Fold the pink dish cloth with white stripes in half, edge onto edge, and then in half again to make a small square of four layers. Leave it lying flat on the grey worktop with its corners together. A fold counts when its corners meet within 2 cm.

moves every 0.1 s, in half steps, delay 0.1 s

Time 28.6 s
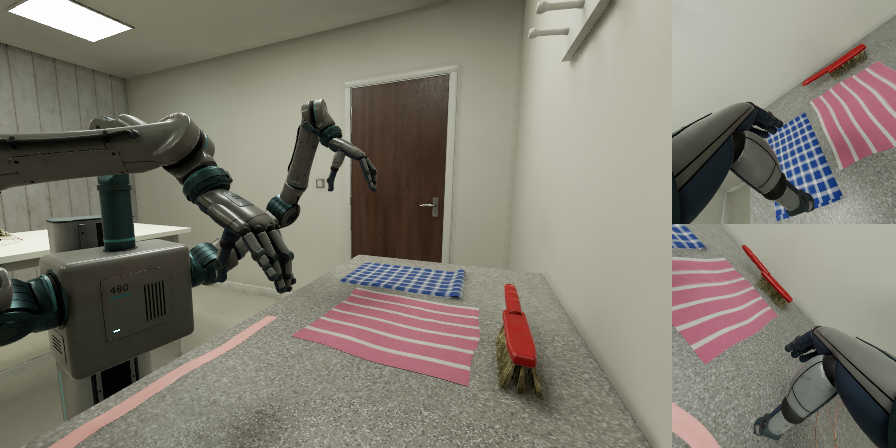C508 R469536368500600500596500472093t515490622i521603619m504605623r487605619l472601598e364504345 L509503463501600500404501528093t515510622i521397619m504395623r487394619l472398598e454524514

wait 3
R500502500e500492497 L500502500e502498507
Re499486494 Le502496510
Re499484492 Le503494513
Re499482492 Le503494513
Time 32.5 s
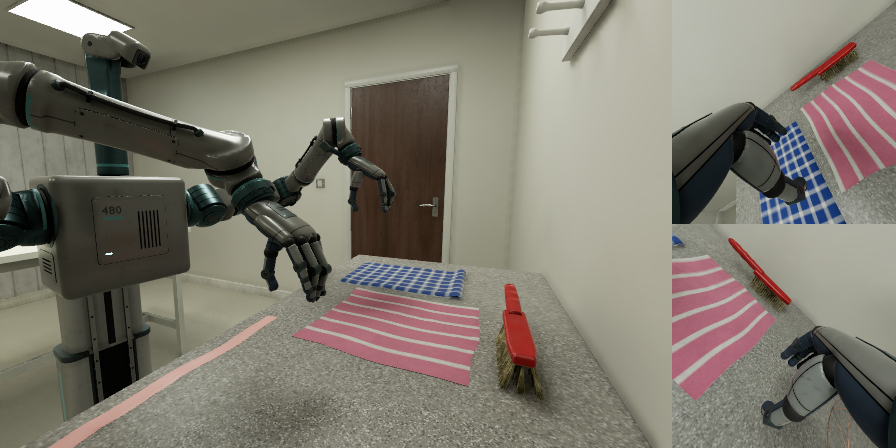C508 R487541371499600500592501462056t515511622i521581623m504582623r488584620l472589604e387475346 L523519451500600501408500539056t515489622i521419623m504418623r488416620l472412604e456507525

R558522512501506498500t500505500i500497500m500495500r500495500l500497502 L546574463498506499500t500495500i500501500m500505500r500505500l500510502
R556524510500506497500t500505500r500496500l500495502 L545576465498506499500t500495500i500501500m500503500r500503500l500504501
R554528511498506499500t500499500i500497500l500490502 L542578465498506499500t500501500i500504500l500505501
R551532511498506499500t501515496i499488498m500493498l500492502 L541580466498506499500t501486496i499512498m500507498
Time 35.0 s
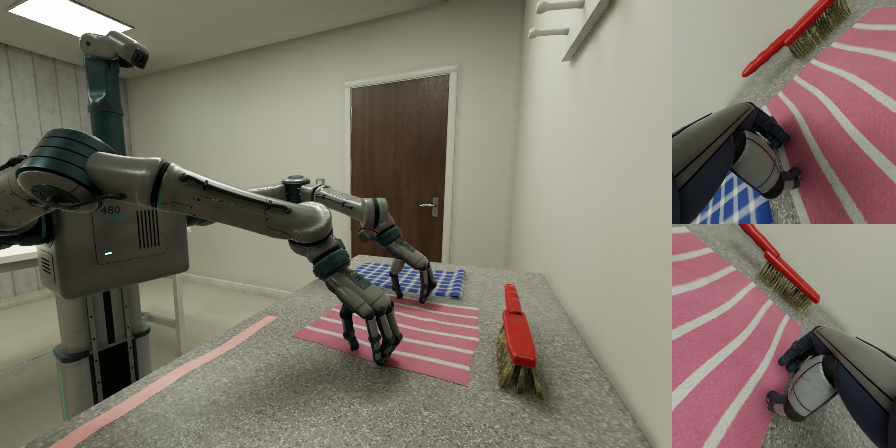C508 R513568376500600500588500453039t515521622i521575623m504575623r488576620l472577607e411498362 L544567435501600500412501547039t514479622i521425623m504425623r488424620l473422607e467507512

hold
R502514501t500504500i500492500m500495500r500494500l500489501 Lt501496500i500506500m500504500r500506500l500510501
hold
R502512501i500491500m500495500r500494500 Lt501495500i500506500m500505500r500506500l500507500
Rt500504500i500492499m500495500r500494500l501498500 Li500506500m500504500r500506500
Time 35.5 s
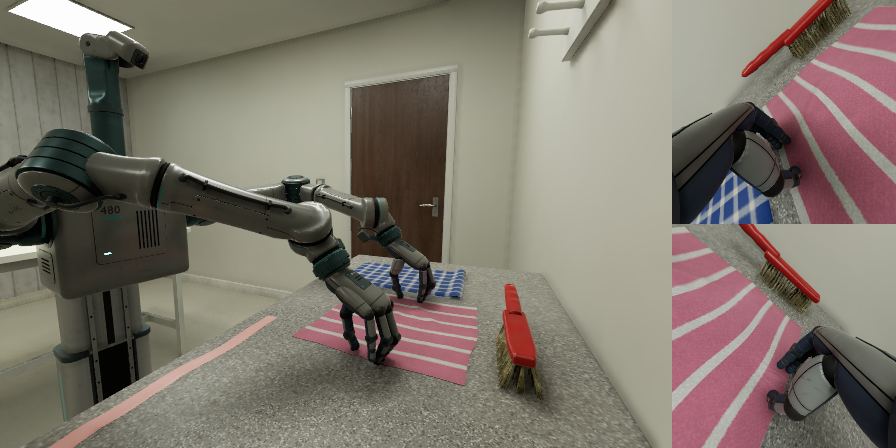C508 R513568377500600500588500453031t515523622i521567623m504570623r488570620l472567608e411498362 L544567435501600500412500547032t515477622i521431623m504429622r488430620l473432608e467507511

Rt500504500i500493499m500496500r500494500l500494500 Lt500496500i500506499m500504500r500506500l500501500
Rt500499500i500495499m500496500r500493500l500491499 Lt500501500i500507499m500504500r500506500l500505500
Rm500496500r500493499l500490499 Lm500504500r500506500
Rm500496500r500493499 Lm500504500r500506500l500506500
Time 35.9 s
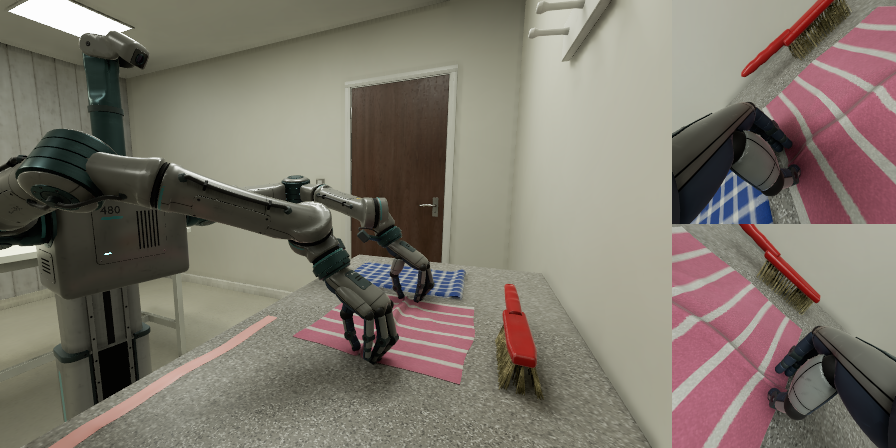C508 R513568376500600500588500453023t514524621i521560622m504565622r488562620l472558607e411498362 L544567434500600500412500547025t515476622i521439622m504434622r488438620l473436608e467507511

Rm500496500r500494500 Lm500503501r500506500l500505500
R500512500m500497500r500496500 L502512501i500501500m500503501r500506500l500506500
Ri500504501m500497501r500495500l500499500 Lm500503501r500506500l500507499
Ri500505501m500497501r500495500 Lm500504501r500506499l500506499
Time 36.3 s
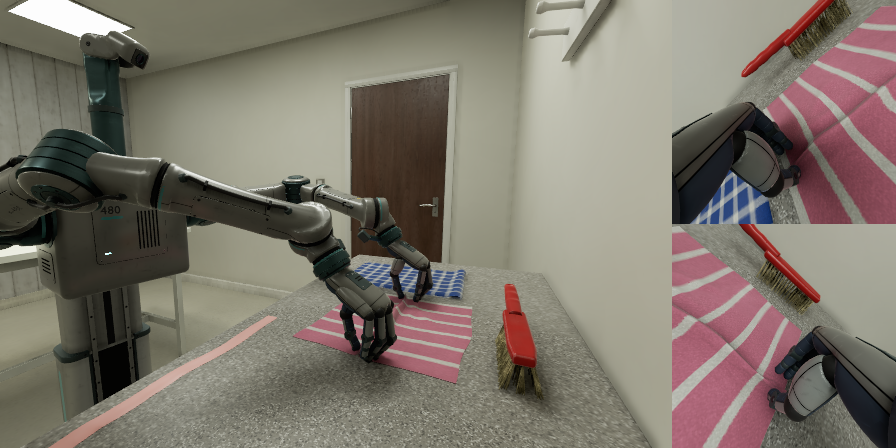C508 R513568376500600500588500453021t515524621i521561622m504560622r488555619l472555607e411498362 L545567434501600500412500547022t515477622i521440622m504439622r488445620l473443608e467507511

Rm500497501r500495500 Li501503499m500504500r500506499
Rm500496501r500495500l500504501 Li501504499m500504500r500505500
R502514501m500496501r500496500 Li500502499m500504500l500503499
Rm500496501 Li500498501m500503501l500504499
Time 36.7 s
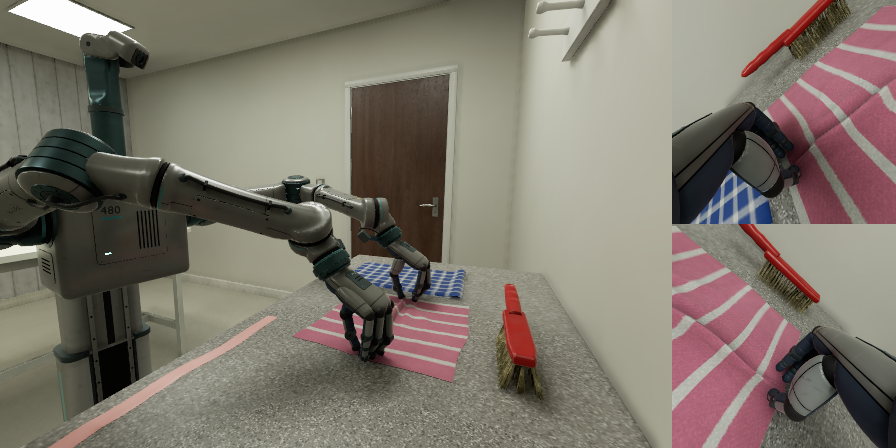C508 R514568376501600500588500453020t515523621i521564623m504553622r487548620l472558608e411498362 L544567434500600500412500547017t515476621i521443621m504446622r488452620l473448606e467507511

R502512501m500496501 L502514501m500503501
Rm500496501 Lm500503501
Rt501511498i500494499m500499499r500504500l501498500 Li500502500m500503501
Rt503529491i500484496m500496497 L502512501i500504499m500503501
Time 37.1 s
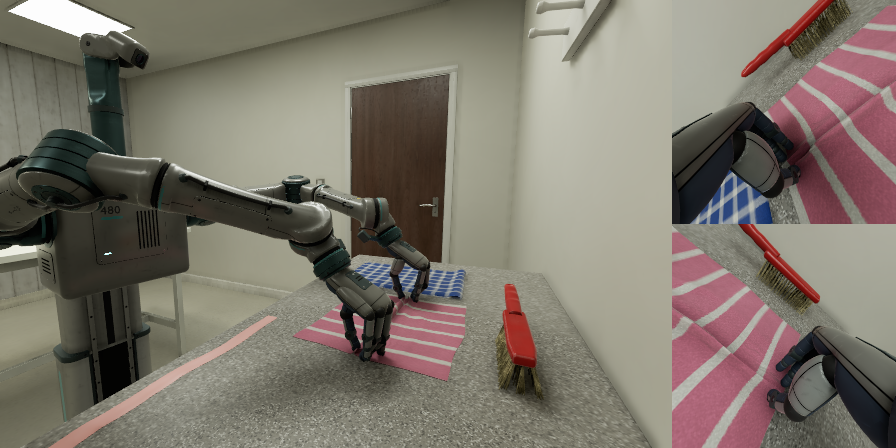C508 R514568376500600500588500453016t515524621i521563623m504548622r488548619l472559608e411498362 L544567434500600500412500547015t514477621i521441622m504452622r488452620l473450606e467507511

Rt506543479i499475491m501491494r500502500l501497499 Li500505499
R500510500t506539477i499476490m501488494r500498500 Li500504499
R500510500t505535478i497478489m502488494r500497500l500499500 Li500504499
Rt504536478i496476488m502489495r500497500l500502500 Li500504499
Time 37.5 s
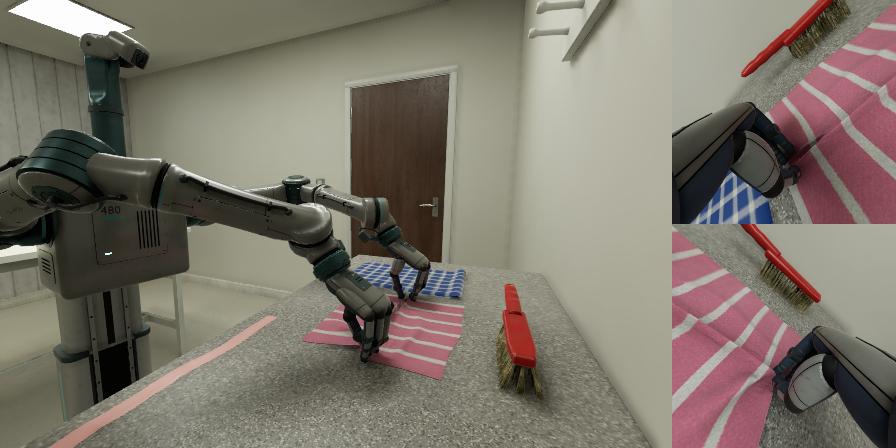C508 R513568376500600500588500453000t517542618i522554621m504545621r487549620l473556607e411498362 L545567434500600500412500547011t515477622i521447621m504455622r488452620l473450606e467507511

R502512501 Li500505499
R503514500t505534477m502488494l500501500 Lt502479495i499508497m500503498
Rt505534476i497473487l500502500 Lt505462485i498516493m501508496
R503514500 L502512501t507453474i498521488m501511493
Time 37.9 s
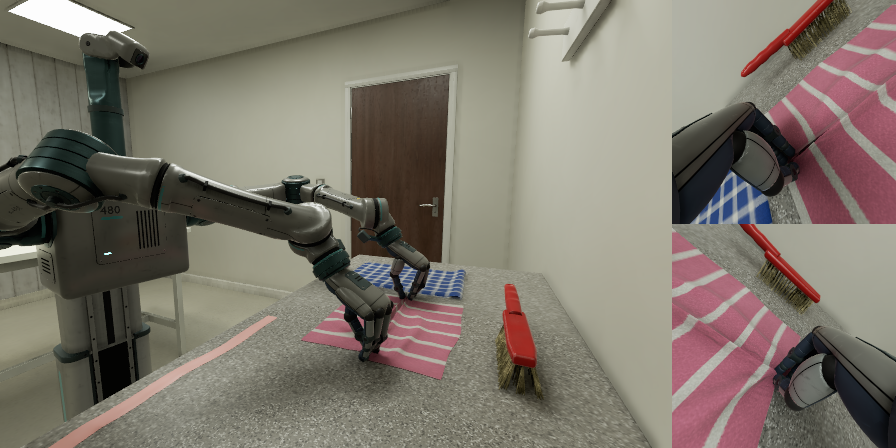C508 R513568377501600500588500453000t517543618i522556621m504545622r487547620l473558607e411498362 L544568434500600500412500547000t516467620i521454618m504456621r488452620l473450606e467507511

L503512503t506458475i498520488
Rt505535476l500502500 Lt506459474
Lt506459474i497521487
hold
Rl500502500 Lt506459474
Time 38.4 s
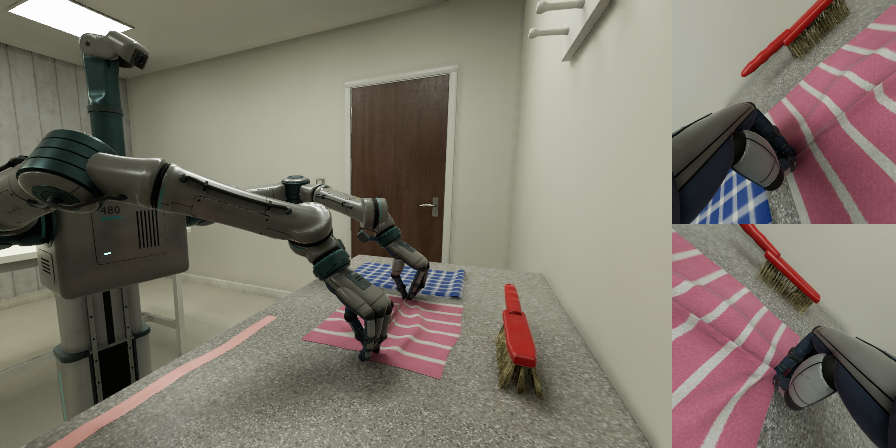C508 R513568377501600500588499453000t518544618i522556621m504545622r487547620l473561607e411498362 L544568434501600500412500547000t516463620i521453619m504455622r488452620l473450606e467508512

R501514498 Lt506459473
R503504497l500502500 L507504498
R505488491500502503500 L511488493500500503500
R505460481500504500500 L514462486499500502500
R503430474498504496500i497472486 L515430476497502497500t506460473
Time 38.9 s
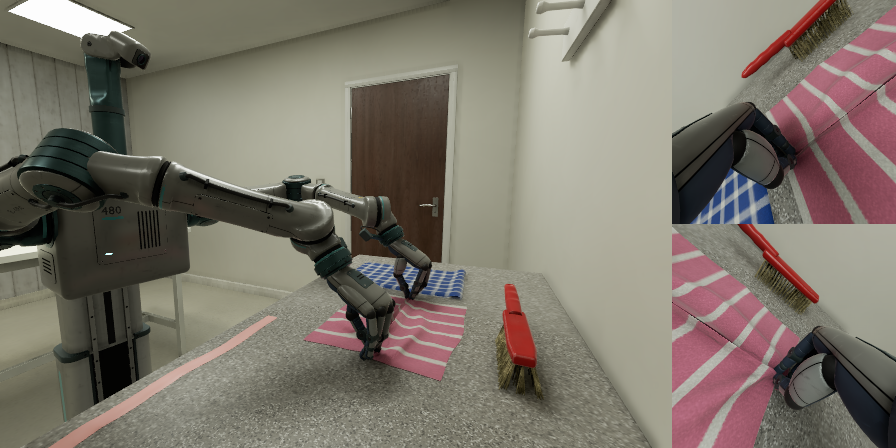C508 R515563374500600500588500452000t518545618i522556621m504545622r487547620l473563607e410496362 L547563432499600500412500547000t516462620i522452619m504454622r488452620l473450606e467506510

R503414468496504492500 L514414467495504491500
R504418464493504486500 L513416462492506485500
R508422460488506483500 L520422454490506481500
R510430456487506481500 L524430449488506480500
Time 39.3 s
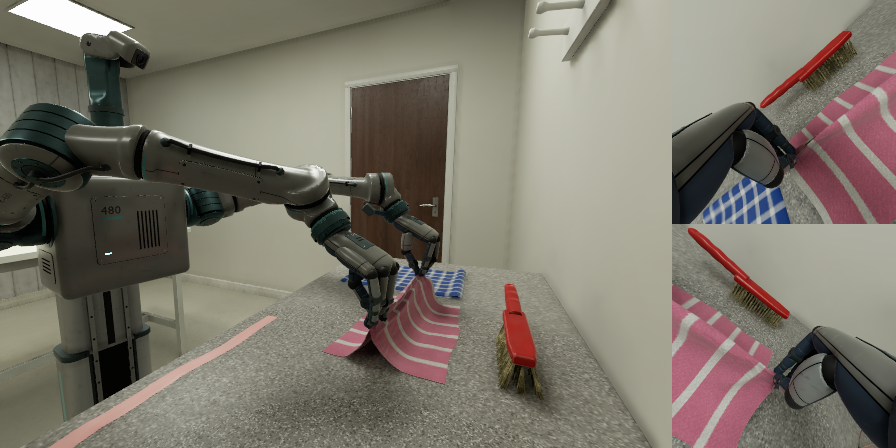C508 R515547367509599495586490449000t517545618i522556621m504545622r487547620l473563607e406488360 L550547425509599494414510550000t517461620i522451619m504454622r488452620l473450606e468501507

R511436452487506479500 L526434441487508479500e510490475
R509442445487508479500 L527444436487508479500
R509456448490508484500 L525456438488506483500
R510474456493506489500 L521474450492506488500
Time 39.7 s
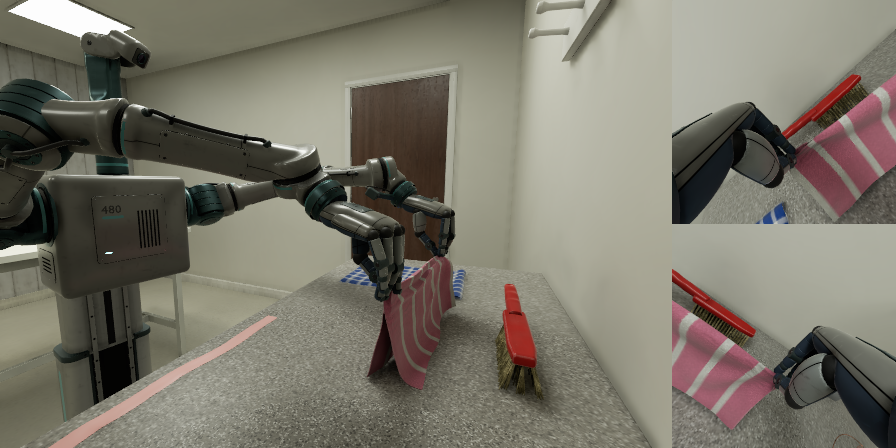C508 R518534356522596485580473447000t517545618i522556621m504545622r487547620l473563607e402483358 L556534412522596485420527553000t517461620i522451619m504454622r488452620l473450606e471499500

R509486471495504493500m502488492 L515488466
hold
L501498498498500499500i496524486
R499500502
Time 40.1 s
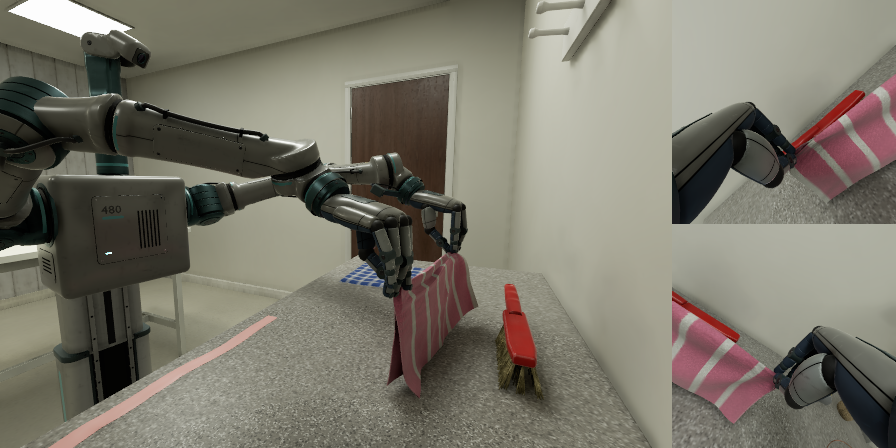C508 R519533352525595483578470446000t517545618i522556621m504546622r487547620l473563607e402483357 L558532407525595483421530554000t517461620i522451619m504454622r488452620l473450606e472498496

hold
hold
hold
hold
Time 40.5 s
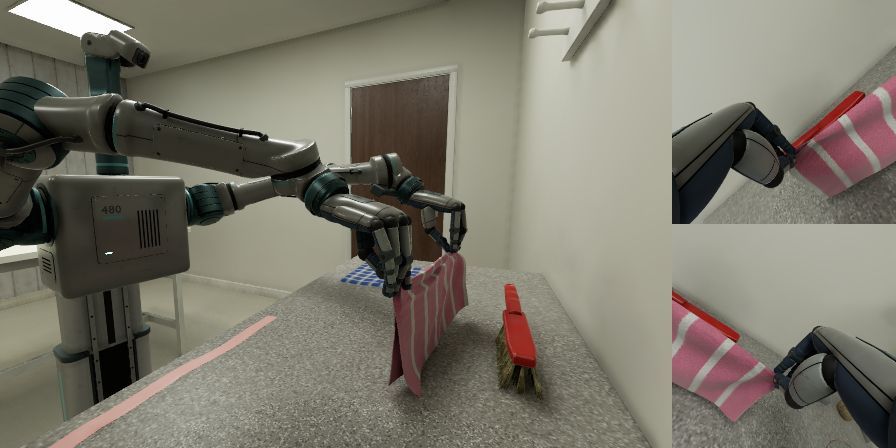C508 R519533352525595483578470446000t517545618i522556621m504546622r487547620l473563607e402483357 L558532407525595482421531554000t517461620i522451619m504454622r488452620l473450606e472498496

R499502502 L499502502
R489516507498500499500 L488514505498500499500
R479528513498500496500 L477528512498502496500
R463532526497500495500 L461534525498502493500
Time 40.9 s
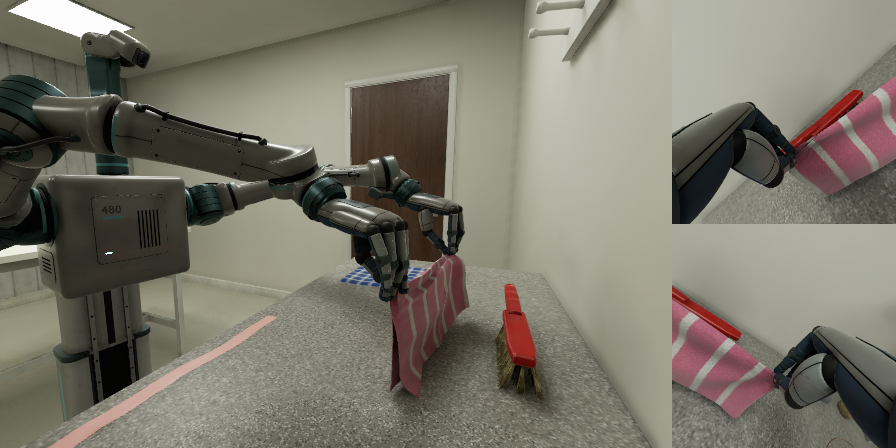C508 R517536353526595482578468446000t517545618i522556621m504546622r487547620l473563607e401481357 L555535408526595482422532554000t517461620i522451619m504454622r488452620l473450606e471499500

R445530538494500492500 L445532538495500491500
R432526548493500489500 L431526549492500491500
R424524554492500488500 L424524554490500490500
R427538551490502487500 L427538551490500487500
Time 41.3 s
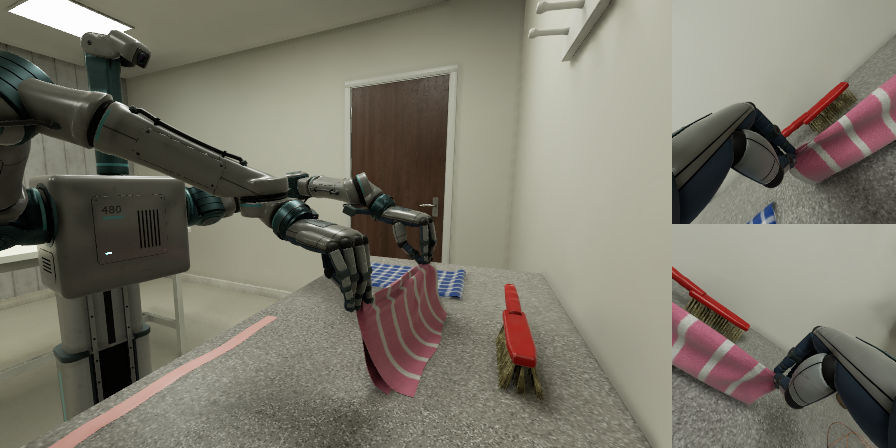C508 R504541362533591477575459448000t517545618i522556621m504546622r487547620l473563607e394473357 L542541417533591477425541552000t517461620i522451619m504454622r488452620l473450606e463506517

R431556549487502484500 L432558548488500483500
R439568545488500483500 L437568544487500481500
R443568541488500483500 L443568541488500483500
R460550529490500487500 L459550528492502488500
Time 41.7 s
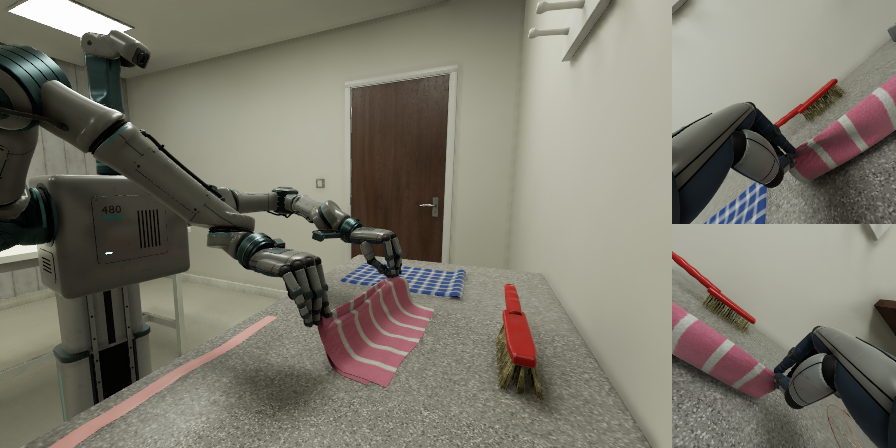C508 R490555372545584469569445452000t517545618i522556621m504546622r487547620l473563607e396470364 L528554427545584469431555547000t517461620i522451619m504454622r488452620l473450606e450519531

R479528516495500493500 L479528513495502493500
R488520508497500497500 L491520514499500494500
R488520505497500497500 L493520512499498494500e478534511
R488518508498500496500 L488520511498500496500e471562510
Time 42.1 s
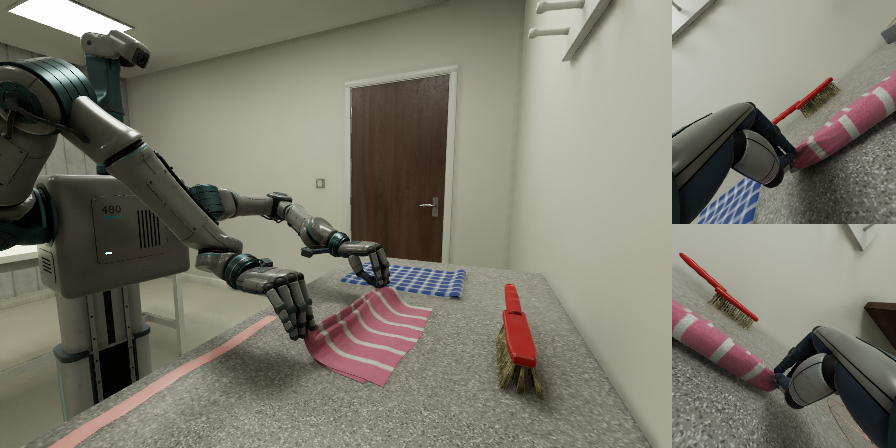C508 R486560375549580466566440454000t517545618i522556621m504546622r487547620l473563607e399472369 L525560430550580467434560546000t517461620i522451619m504454622r488452620l473450606e445524535

R490518510497500497500 L488514508495500496500e466578506
R488520508495502496500 L485520503495500496500e462586499
R485524508497502495500 L485526503495502496500e455588494
R487524510497500495500t505532477i498473487m502488493r500501500l500501501 L483524504497502495500t506462475i496523487m501512493l500499500e449586489
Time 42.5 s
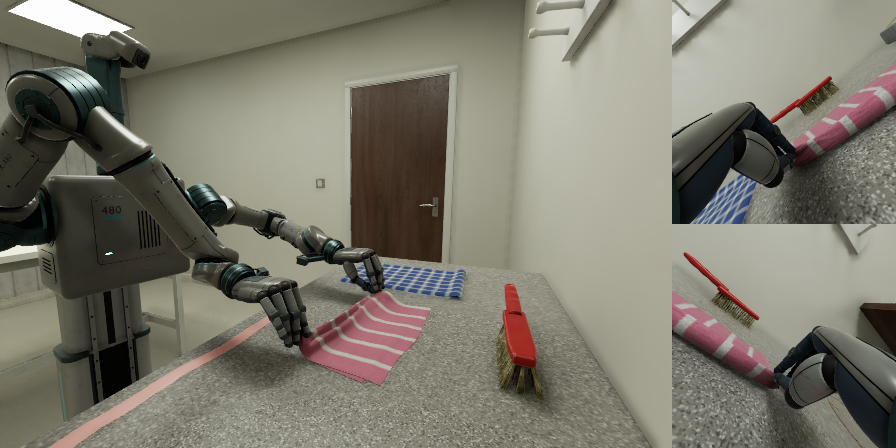C508 R484564376551578464564438455000t517545618i522556621m504546622r487547620l473563607e402473373 L522563431552578464436563544000t517461620i522451619m504454622r488452620l473450606e437542535

R491512508t502520488i498484493m500500498r499508501l500503501 L488512505t503475485i498512494m500500498r499493501l498493502e462558492
R492498506498500499500t499495500i499505500m500516500r499516501l500509500 L493496505498500499500t500499498i500491502m499484500r499484501l498485502e480526496
R491490505t498477503i501514501m500527501r499522501l501507500 L492492506t498517502i500477504m500472503r499479500l499479502e486510501
R488490508t497472505i502516501m501527502r500516500l500507500 L488490508t498523503i500481503m500476500r501484499l500484500e482508503
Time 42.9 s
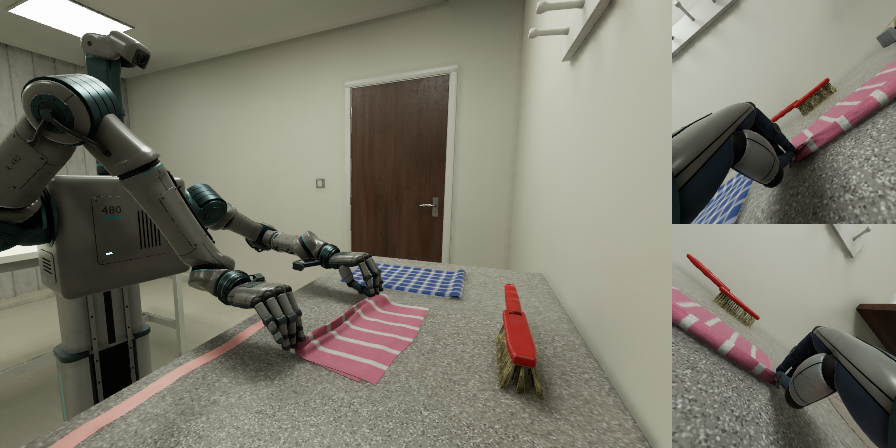C508 R482565378552577463563436456006t516540618i520562622m503560623r486563621l473570608e402473375 L520564432553577463437564544007t516462619i522441622m504439623r486437621l471436608e431550534

R485488511i501513501m501515500r501508499l500504500 L485488511t499518503i499485501r501492499l500491500e478506505
R481488513t500492501i501505500m500504499r501506499l500505500 L483488514t500507501m500496499r501494499l501494499e475506505
R483488512t500499500 L481490513e475508505
R484490510m500499500l500502500 L484490510e479506503
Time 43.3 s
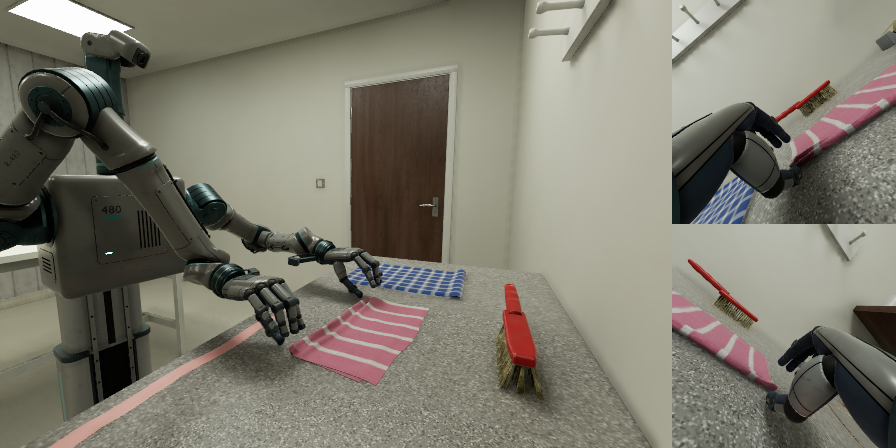C508 R478562380552577463563436456039t515520622i521574623m504574623r487574620l473576607e401471376 L516562435553577463437564544038t515479622i521426623m504425623r488427619l472425608e426551534

L492494506m500501500
R499500502 Lr500499500
hold
hold
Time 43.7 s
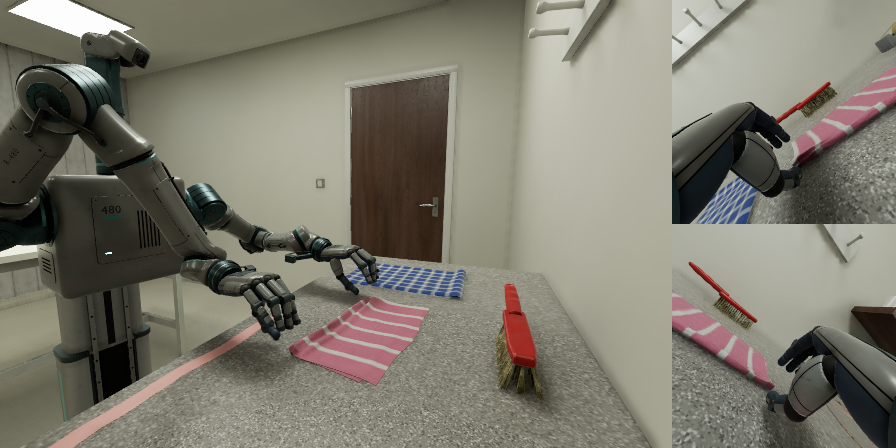C508 R477561381552577463563436456038t515521622i521574623m504574623r487575620l473576607e400470376 L515561436553577463437564544038t515479622i521426623m504426623r488425619l472424607e424552535

R509494502507500511500
R518490507515500520500
R526490509520500527500
R531492510520500529500e488512446
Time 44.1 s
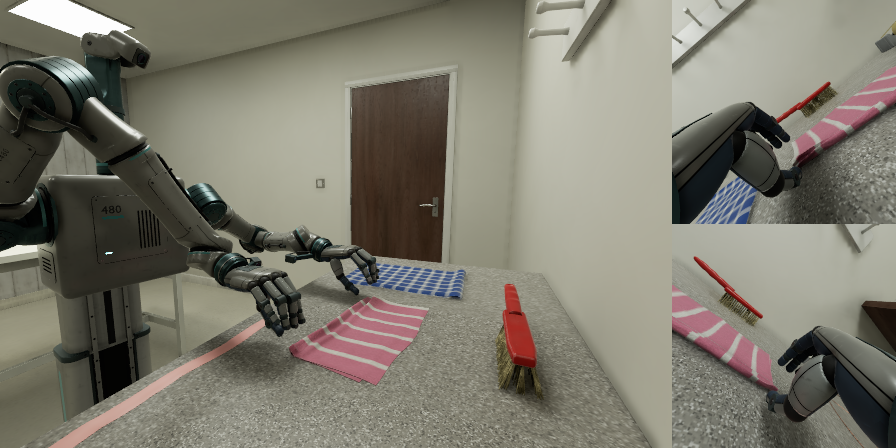C508 R480560383542586470570449451038t515521622i521574623m504574623r487575620l473576607e398470369 L515561436553577463437564544038t515479622i521426623m504426623r488425619l472424607e424552535

R534496512521498531500
R535498514523498529500 L500500500
R534502515523500529500
R530506514521500531500
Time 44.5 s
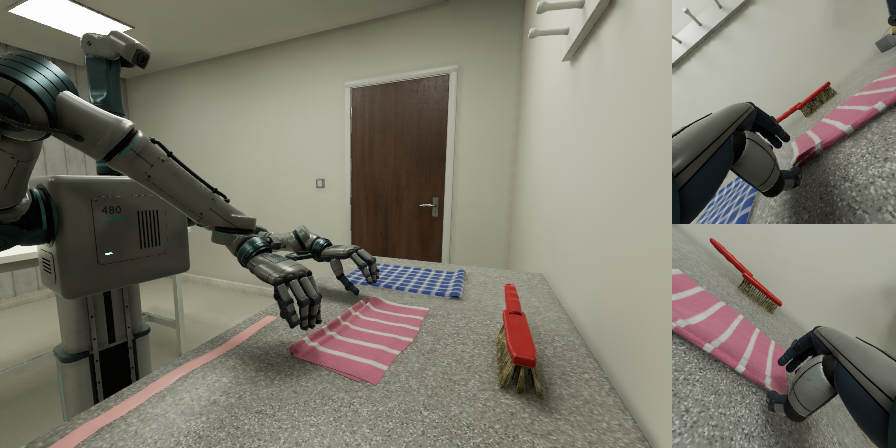C508 R487560386521597485579474445038t515521622i521574623m504574623r487575620l473576607e398474361 L515561436553577463437564544038t515479622i521426623m504426623r488425619l472424607e424552535

R524510515521500531500
R521512515521500528500
R513516513520498527500
R504518511518498525500
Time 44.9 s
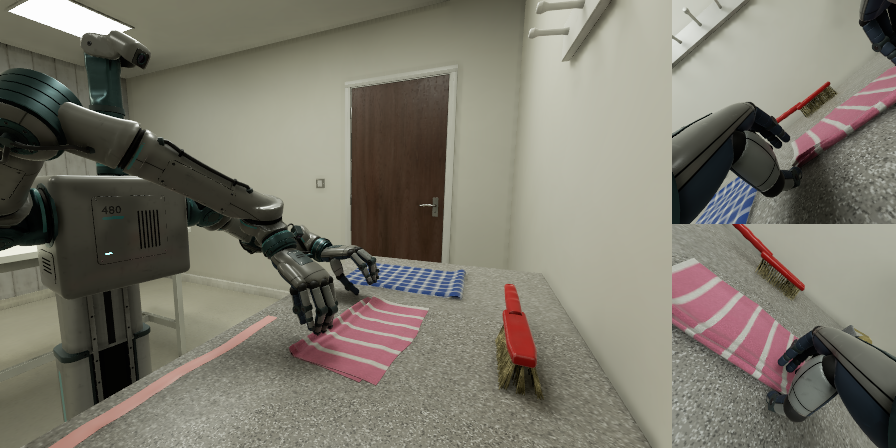C508 R490563390499600500582501443038t515521622i521574623m504574623r487575620l473576607e402481359 L515561436553577463437564544038t515479622i521426623m504426623r488425619l472424607e424552535

R494516511511500515500
R484514513
R480508515
R481504513
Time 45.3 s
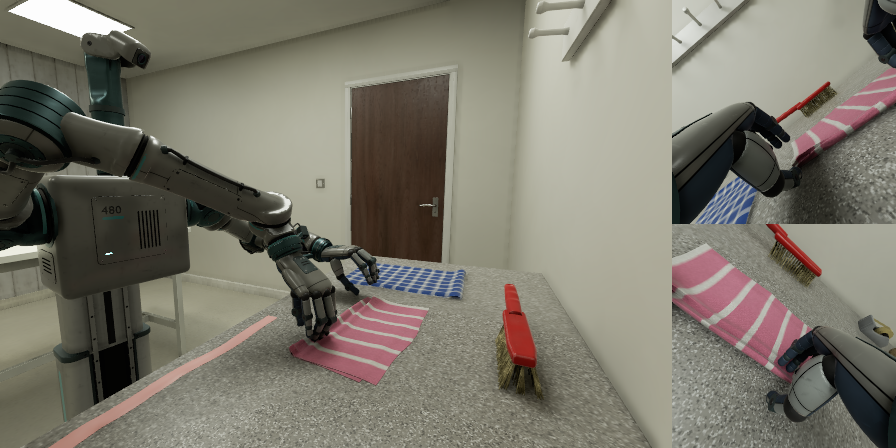C508 R487566393493600505582509444038t515521622i521574623m504574623r487575620l473576607e403483358 L515561436553577463437564544038t515479622i521426623m504426623r488425619l472424607e424552535

R483504512
R483504512
R484502510
R484500510
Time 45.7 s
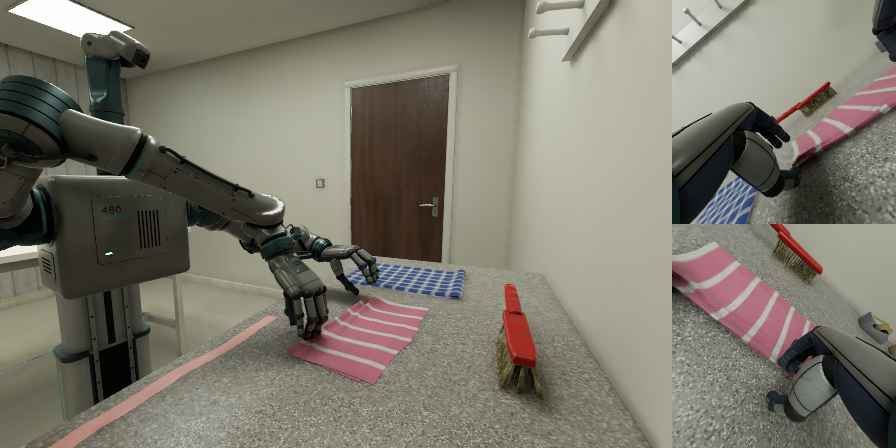C508 R484567395493600505582509444038t515521622i521574623m504574623r487575620l473576607e402482358 L515561436553577463437564544038t515479622i521426623m504426623r488425619l472424607e424552535

R488498508
R492494506
R497484503
R499472502
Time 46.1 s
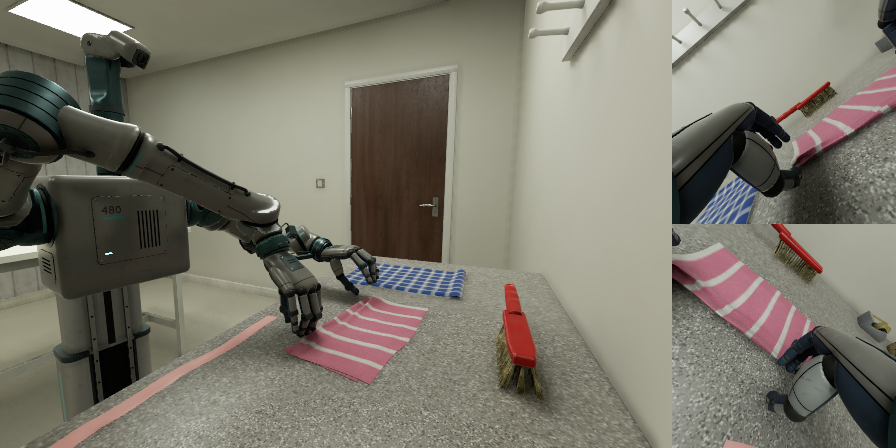C508 R482565396493600505582509443038t515521622i521574623m504574623r487575620l473576607e401480358 L515561436553577463437564544038t515479622i521426623m504426623r488425619l472424607e424552535

R500466500
R500470500
R500482500
R500494500
